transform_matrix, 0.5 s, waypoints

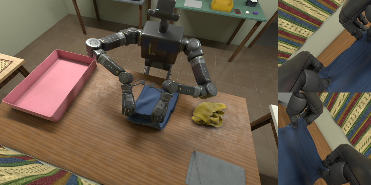R 611 -52 117, 31 0 -95, 81 53 26, 0, tips 17 38 124, 22 52 126, 3 47 125, -12 47 122, -28 49 109. L 606 98 117, 31 0 -95, -93 20 -30, 0, tips 16 -35 124, 22 -51 126, 3 -49 126, -13 -47 122, -27 -48 109. Base. Camera 946 93 870, -55 -15 -82, -30 95 2
right matrix: -0.500 0.809 0.309 0.611 0.851 0.526 -0.001 -0.052 -0.164 0.262 -0.951 0.117; gripper: 0.000; thumb: 0.017 0.038 0.124; index: 0.022 0.052 0.126; middle: 0.003 0.047 0.125; ring: -0.012 0.047 0.122; little: -0.028 0.049 0.109
left matrix: -0.192 -0.932 0.307 0.606 -0.979 0.202 0.000 0.098 -0.062 -0.300 -0.952 0.117; gripper: 0.000; thumb: 0.016 -0.035 0.124; index: 0.022 -0.051 0.126; middle: 0.003 -0.049 0.126; ring: -0.013 -0.047 0.122; little: -0.027 -0.048 0.109
base: 0.000 0.000 0.000

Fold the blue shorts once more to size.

right matrix: -0.500 0.810 0.306 0.613 0.850 0.526 -0.003 -0.052 -0.163 0.259 -0.952 0.115; thumb: 0.022 0.079 0.099; index: 0.018 0.024 0.111; middle: 0.006 0.035 0.118
left matrix: -0.192 -0.933 0.304 0.608 -0.979 0.202 0.001 0.099 -0.063 -0.298 -0.953 0.116; thumb: 0.022 -0.079 0.099; index: 0.017 -0.023 0.111; middle: 0.005 -0.035 0.118
base: -0.024 0.000 0.000
